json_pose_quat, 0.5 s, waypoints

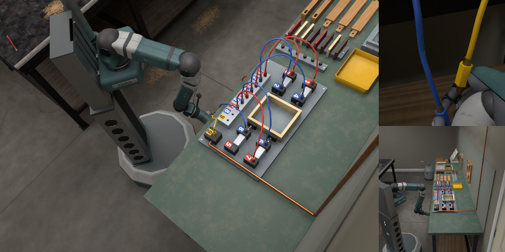R 435 -182 627, 70 22 -67, 19 -97 -12, 2, tips 18 34 106, 19 57 107, 6 44 65. Base. Camera 327 -1014 2100, -3 50 -87, 96 -22 -16
{"arm": {"position": [0.435, -0.182, 0.627], "rotation": [0.093, -0.912, -0.067, -0.393], "gripper": 0.002, "thumb": [0.018, 0.034, 0.106], "index": [0.019, 0.057, 0.107], "middle": [0.006, 0.044, 0.065]}, "base": [0.000, 0.000, 0.000]}

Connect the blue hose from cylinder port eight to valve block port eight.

{"arm": {"position": [0.408, -0.131, 0.687], "rotation": [0.129, -0.932, -0.115, -0.318], "gripper": 0.000, "thumb": [0.020, 0.055, 0.094], "index": [0.023, 0.038, 0.093], "middle": [0.006, 0.045, 0.063]}}
